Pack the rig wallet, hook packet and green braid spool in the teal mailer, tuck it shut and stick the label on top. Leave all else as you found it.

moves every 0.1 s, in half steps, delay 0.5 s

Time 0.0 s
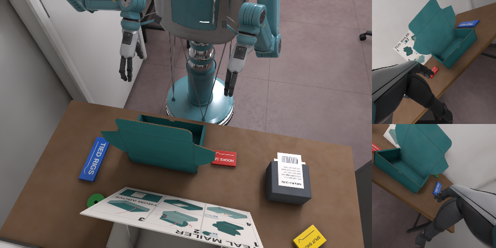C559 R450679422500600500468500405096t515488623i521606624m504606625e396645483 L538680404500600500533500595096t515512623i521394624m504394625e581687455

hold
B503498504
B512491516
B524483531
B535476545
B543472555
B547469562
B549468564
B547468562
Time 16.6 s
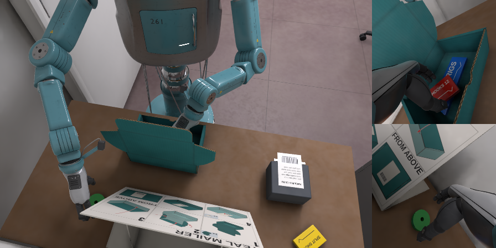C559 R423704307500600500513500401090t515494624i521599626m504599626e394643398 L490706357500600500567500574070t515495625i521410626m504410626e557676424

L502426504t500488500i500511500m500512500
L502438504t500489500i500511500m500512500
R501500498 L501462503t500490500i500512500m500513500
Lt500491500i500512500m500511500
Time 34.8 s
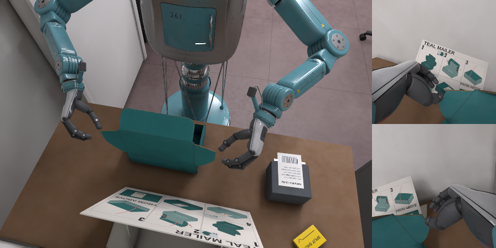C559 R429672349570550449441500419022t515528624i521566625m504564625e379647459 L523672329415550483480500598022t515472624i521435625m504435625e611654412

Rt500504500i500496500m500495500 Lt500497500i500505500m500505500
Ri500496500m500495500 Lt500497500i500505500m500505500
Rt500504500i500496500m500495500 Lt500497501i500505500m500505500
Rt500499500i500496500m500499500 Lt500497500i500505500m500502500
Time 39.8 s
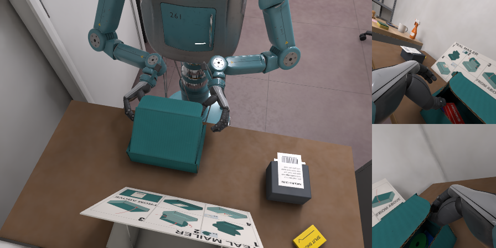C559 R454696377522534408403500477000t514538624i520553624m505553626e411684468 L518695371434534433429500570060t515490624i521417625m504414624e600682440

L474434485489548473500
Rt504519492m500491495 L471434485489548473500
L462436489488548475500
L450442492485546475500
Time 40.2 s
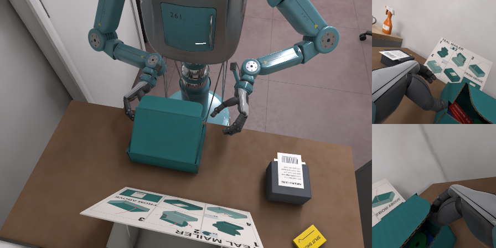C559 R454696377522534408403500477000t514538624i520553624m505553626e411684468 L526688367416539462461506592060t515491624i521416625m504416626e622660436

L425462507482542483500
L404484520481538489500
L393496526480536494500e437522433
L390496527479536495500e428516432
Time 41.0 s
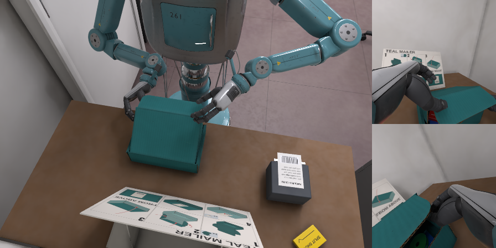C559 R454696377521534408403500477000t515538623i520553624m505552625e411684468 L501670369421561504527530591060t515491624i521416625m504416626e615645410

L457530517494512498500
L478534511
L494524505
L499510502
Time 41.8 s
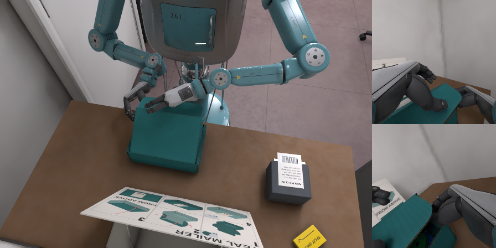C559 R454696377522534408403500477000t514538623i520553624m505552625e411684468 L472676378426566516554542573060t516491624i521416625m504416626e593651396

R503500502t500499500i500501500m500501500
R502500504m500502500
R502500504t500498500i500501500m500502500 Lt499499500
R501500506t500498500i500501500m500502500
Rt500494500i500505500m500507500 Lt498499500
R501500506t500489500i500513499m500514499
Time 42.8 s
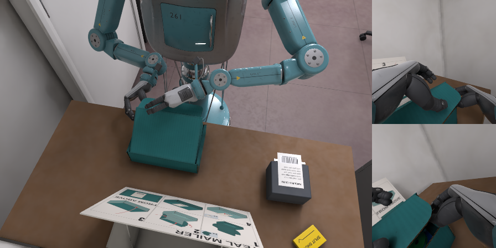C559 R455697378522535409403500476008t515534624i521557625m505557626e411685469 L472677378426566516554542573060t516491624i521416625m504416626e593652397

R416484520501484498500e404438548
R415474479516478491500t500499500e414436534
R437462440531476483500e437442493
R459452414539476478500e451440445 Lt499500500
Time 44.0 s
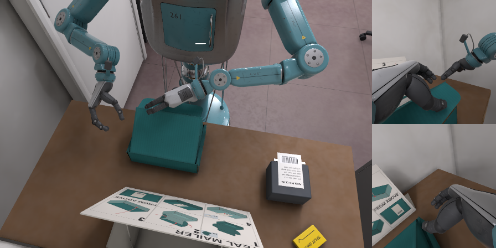C559 R438683360559557442419538455049t515515624i521578626m504578625e388661457 L472677378426566516554542573059t515490624i521416625m504416626e593652397

R564540466517490492500
R553548486509496497500
R544546496
R532540507 Lt500501500
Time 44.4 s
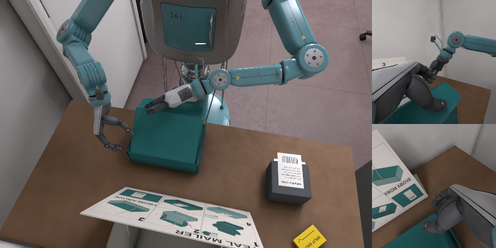C559 R453684343577558474437564456049t515515624i521578626m504578625e403655433 L472677378426566516554542573059t515490624i521416625m504416626e593652397

R519528515499500502500e499512509
R508514513 L499512494
R501504506 L496524488
L497532483
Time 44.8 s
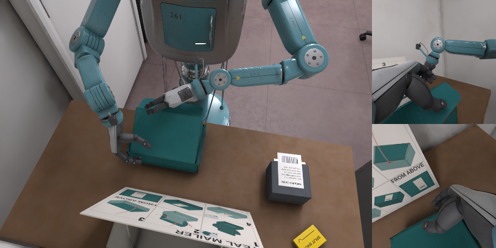C559 R464693339580557483442570459049t515515624i521578626m504578625e414656426 L472677378426566516554542573059t515490624i521416625m504416626e593652397

L497532483500498500500
L496530481
L494528477t497500499
L494526474t496499499
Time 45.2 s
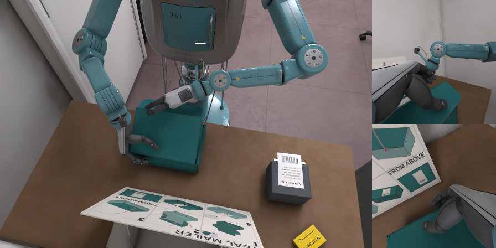C559 R467696341580557483441569458049t515515624i521578626m504578625e414658427 L472679377426566516554542573060t516491624i521416625m504416626e592653397

L495522472t496498500
L496522481t495496500
L500526493
Rm500499500 L501528498t494494500
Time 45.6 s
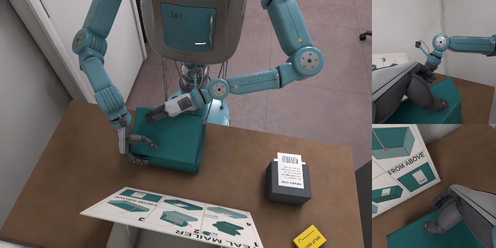C559 R467696341580557483441569458049t515515624i521578626m504579625e414658427 L471685373426566516553542574062t518493624i521416625m504416626e590655397

L502526501
L508520510t494493500
L514514522
Rm500498500 L517512528t495494500
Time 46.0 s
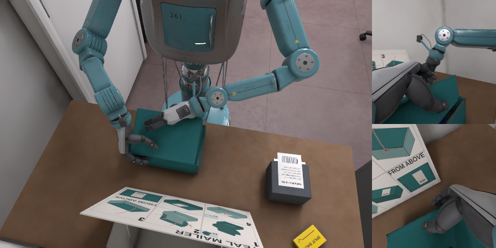C559 R467696341580557483441569458049t515515624i521578626m504579625e414658427 L471690370426566516553542574063t517494624i521416625m504416626e588657398

L516512533t499496500i500502500m500503499
L512516535t503495500i500505500m500505499
L509522533t504503500i500499500m499507499
Rm500501500 L505524528m499508500
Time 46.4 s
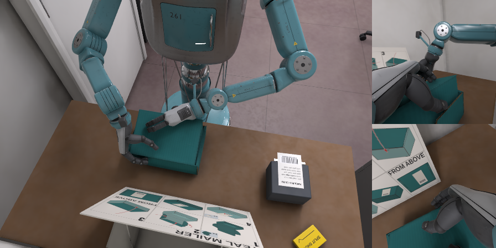C559 R467696341580557483441569458049t515515624i521578626m504579625e414658427 L472694372426566515553542574063t515491624i521416625m504410626e589661401

L504526522m499509500
L502524516m500508500
L502522508m500507499
R500500500 L501516506
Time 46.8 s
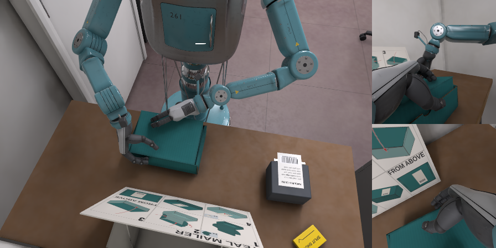C559 R467696341580557483441569458048t515515624i521578626m504577625e414658427 L475696378426566515553543573057t514486624i521419625m505410625e592665406

hold
hold
hold
R495474494t500505500i501494500m500495500 L505474503501500498500t500495500i500505500m499506500
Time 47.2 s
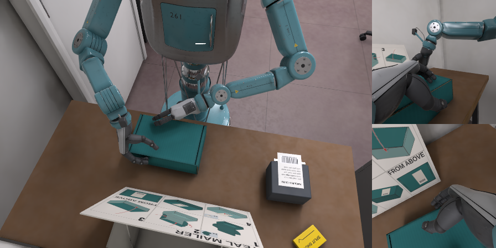C559 R467696341580557483441569458049t515515624i521578626m504578625e414658427 L475701382426566515553542573060t515490624i521416625m504416625e593669410

R488448489499498502500 L518446502499496497500t500489500i500511500m499511500e525464481
R485438497491490506500t500505500i500494500m500495500 L548444489490486493500t500488500i500512500m500511500
R484448513482480512500t500504500i500494500m500495500 L581464480485478487500t500489500i500511500m500510500
R485466521475472519500t500504500i500494500m500495500 L597478474481472485500t500499500i500501500m501500500
R489488524470466523500t500504500i500493500m500495500 L600482471479470485500t500492498i500505499m500502499
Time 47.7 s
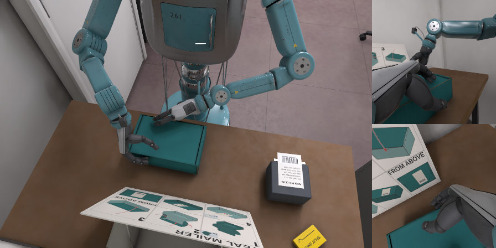C559 R467696341580557483441569458049t515515624i521578626m504578625e414657427 L475701382426566515553543573059t515490624i521416625m505416625e593668410

R491500523469462525500t500504500i500493500m500495500 L599486468479470485500t500498500i500503500m500502500
R491498523467462524500t500505500i500493500m500495500 L599486468479470485500t500497500i500503500m500502500e557472544
R491498523467464524500t500505500i500493500m500495500 L598486470478468483500t501490498i500507499m500504500
R492500526467464524500t500505500i500493500m500495500 L598486470478468483500t500501500i500499500m500499500
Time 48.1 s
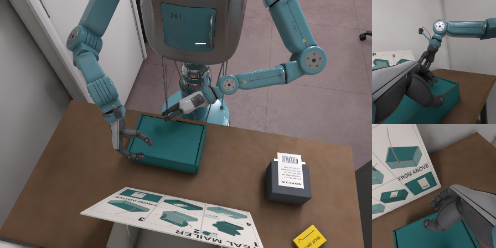C559 R463684342578561485442561446035t515521624i521570626m504571625e408654428 L488692379430571501547545576033t515478624i521429625m504429625e606662413

R492500526469462525500t500505500i500493500m500495500 L598488470477468484500t500494499i500504499m500502500
R492500526470464523500t500505500i500493500m500495500 L598490470477468484500t499505502i500497501m500500501
R494498520475470519500t500505500i500494499m500495500e470492526 L599490468478468483500e531464526
R494500515481478514500t500505500m500495500e478492519 L597488467478468483500t500504501e526462518
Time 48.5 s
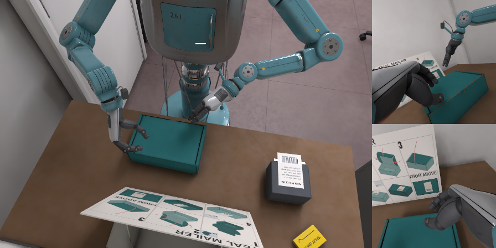C559 R461684347569571489451535420023t515526625i521562626m504565625e401655435 L510689371441577475535553577029t515475624i521432625m504430625e618657423

R497500508490488508500t499505500m500494500 L597490467477468484500e520466516
Rt499506500m500494500 L597490467477466484500
Rt500506500 L597490467478468483500
R500502500t500506499 L596490466478468483500
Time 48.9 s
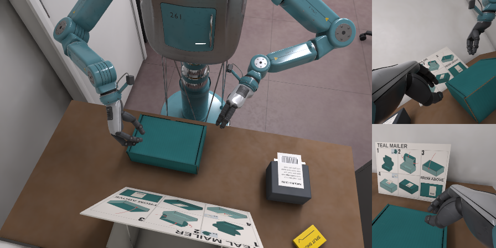C559 R459684353559580488471507405010t516532625i521554626m504559626e394654441 L532686364459577450524562575024t515472624i521434625m504432625e626649431

Ri500498500m500498499 L596490466478468483500
Rt501510496i499493497m500496498 L595490468480470484500
Rt502517493i498487495m500494497 L582494471483476489500
Rt501510497i499493497m500497499 L562494477487480491500
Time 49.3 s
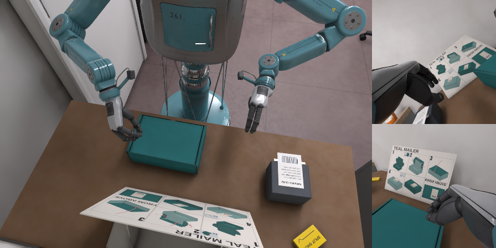C559 R458684354556582487478500402000t515538625i521551625m504552626e393654442 L554683357482570431515571569028t515474625i521432625m504432626e630643434

Rt501502499i500498499m499500500 L534496489
Rm500501500
Rt501502499m501500500 L500500500
Rm501500500
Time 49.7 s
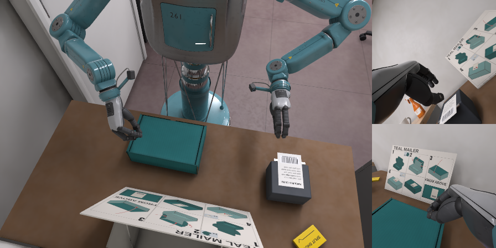C559 R458684354556582487478500402000t515542624i521550625m504549625e393654442 L575680349506559420510580560028t515474625i521432625m504432626e632639435

Rm500499500
L500500500498500499500
L501512498
L503536495
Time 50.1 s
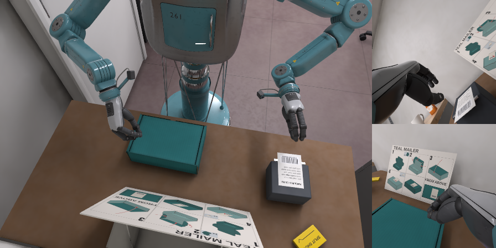C559 R458684354556582487478500402000t514541624i521551625m504550625e393654442 L582680347513556418509582557028t515474625i521432625m504432626e632639436

L503552492
Rt501502499 L503558492e485538497
L503558492
L504558491
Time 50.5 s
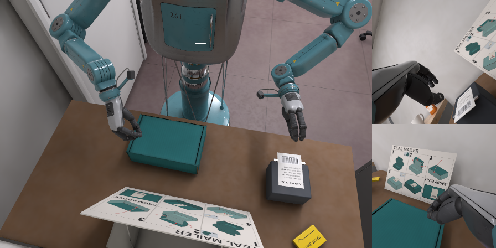C559 R458684354556582487478500402000t514541624i521551625m504549625e393654442 L581680347513555418509582556028t515474625i521432625m504432626e632640436

L502552487
L499536477
L497518469
L496506466
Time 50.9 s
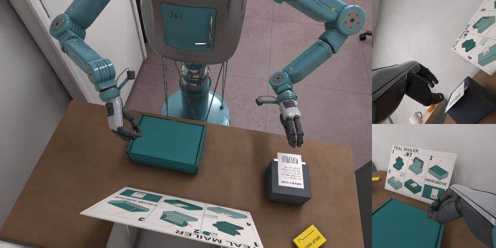C559 R459684354556582487478500402000t514541624i521551625m504549625e393654442 L582691345513555418509582556028t515474625i521432625m504432626e629648435

L496502473
hold
hold
hold
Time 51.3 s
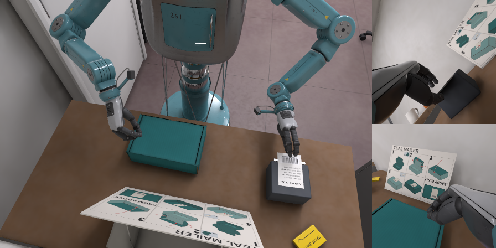C559 R459684354556582487478500402000t514541624i521551625m504549625e393654442 L582700341513555418509582556028t515474625i521432625m504432626e625655434

hold
L501496503t500496500i500503500m500503500
L501492503t500494500i500505500m500505500
L501492503i500505500m500506500
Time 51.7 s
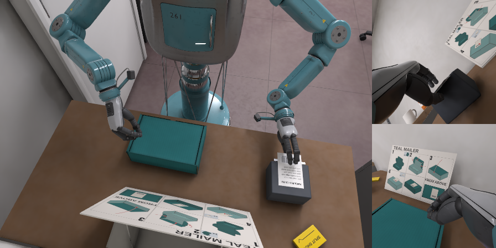C559 R458684354556582487478500402000t514541624i521551625m504549625e393654442 L582701337513555418509582556028t515474625i521432625m504432626e623657433

L499492504t500495500i500505500m500506500
L501492506t500495500i500505500m500506500
L502490504i500505500m500506500
L501490503t500495500i500505500m500506500
L501492503t500495500i500506500m500506500
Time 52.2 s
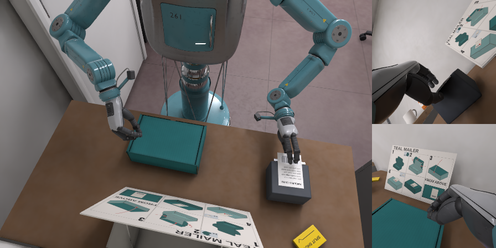C559 R458684354556582487478500402000t514541624i521551625m504549625e393654442 L582700337513555418509582556020t515470625i521435625m504435626e624656433

L501496503t500495500i500506500m500506500
Lt500495500i500506500
Lt500497499i500503499m500501499
Lt500494498i500504498m500502498
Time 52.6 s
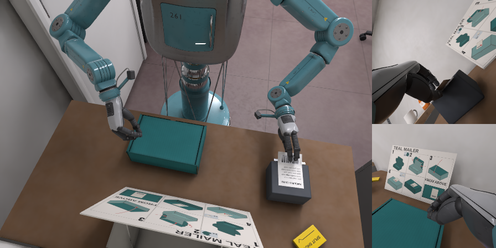C559 R458684354556582487478500402000t514541624i521551625m504549625e393654442 L582698338513555418509582556010t516466625i521440626m504441626e625654434

L501496498t501489496i500506497m500504498
L500474500t501487495i499508497m500505498
L499446502
L493424503i499508497m501505498
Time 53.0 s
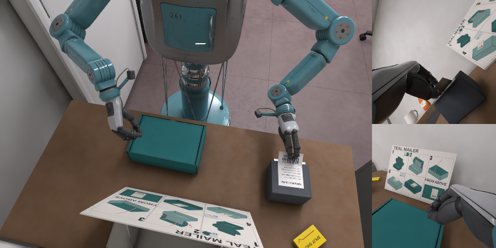C559 R458684354556582487478500402000t514541624i521551625m504549625e393654442 L582697339513555418509582556000t516461625i521447626m504447626e625654434

L481414504
L446432509e498490484
L413462518
L393480522
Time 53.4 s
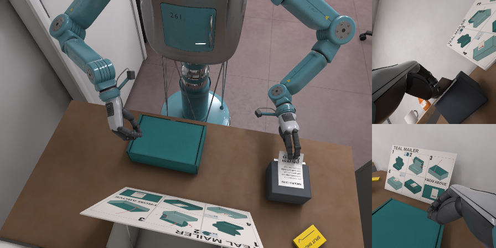C559 R458684354556582487478500402000t514541624i521551625m504549625e393654442 L582695339513555418509582556000t516460624i521448625m504448626e626652434

L389484524
L391482525500500500500e433574471
L392482523e425570468
L392484523e415566469
